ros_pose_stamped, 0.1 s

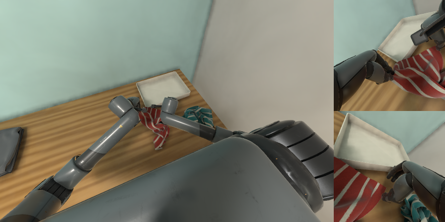R 496 -201 848, 0 0 -100, 83 -55 0, 46, tips 16 16 123, 26 78 125, 6 78 125, -15 78 121. L 509 0 925, -1 0 -100, -94 34 1, 0, tips 14 -40 124, 24 -51 125, 6 -51 125, -13 -47 121. Base. Head -22 58. Camera 114 -26 1488, 49 -20 -85, -38 -93 0
right_pose: {position: {x: 0.4957, y: -0.2013, z: 0.8479}, orientation: {x: 0.882, y: 0.472, z: -0.002, w: 0.000}}
right_gripper: {position: 0.0459}
right_thumb: {thumb_x: 0.0165, thumb_y: 0.0156, thumb_z: 0.1234}
right_index: {index_x: 0.0264, index_y: 0.0780, index_z: 0.1247}
right_middle: {middle_x: 0.0056, middle_y: 0.0781, middle_z: 0.1246}
right_ring: {ring_x: -0.0154, ring_y: 0.0784, ring_z: 0.1208}
left_pose: {position: {x: 0.5094, y: 0.0003, z: 0.9251}, orientation: {x: 0.575, y: -0.818, z: -0.002, w: 0.002}}
left_gripper: {position: 0.0000}
left_thumb: {thumb_x: 0.0140, thumb_y: -0.0400, thumb_z: 0.1241}
left_index: {index_x: 0.0238, index_y: -0.0507, index_z: 0.1250}
left_middle: {middle_x: 0.0056, middle_y: -0.0509, middle_z: 0.1248}
left_ring: {ring_x: -0.0126, ring_y: -0.0473, ring_z: 0.1208}
base: {forward: 0.0000, left: 0.0000, turn_left: 0.000}
head: {pan: -0.385, tilt: 1.011}

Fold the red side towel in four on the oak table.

right_pose: {position: {x: 0.4964, y: -0.1991, z: 0.8405}, orientation: {x: 0.888, y: 0.460, z: 0.002, w: -0.002}}
right_gripper: {position: 0.0461}
right_thumb: {thumb_x: 0.0166, thumb_y: 0.0154, thumb_z: 0.1234}
right_index: {index_x: 0.0267, index_y: 0.0780, index_z: 0.1247}
right_ring: {ring_x: -0.0158, ring_y: 0.0784, ring_z: 0.1208}
left_pose: {position: {x: 0.5092, y: 0.0000, z: 0.9251}, orientation: {x: 0.576, y: -0.818, z: -0.002, w: 0.002}}
left_thumb: {thumb_x: 0.0236, thumb_y: -0.0825, thumb_z: 0.0999}
left_index: {index_x: 0.0219, index_y: -0.0246, index_z: 0.1113}
left_middle: {middle_x: 0.0056, middle_y: -0.0382, middle_z: 0.1177}
left_ring: {ring_x: -0.0128, ring_y: -0.0473, ring_z: 0.1208}
head: {pan: -0.383, tilt: 1.011}
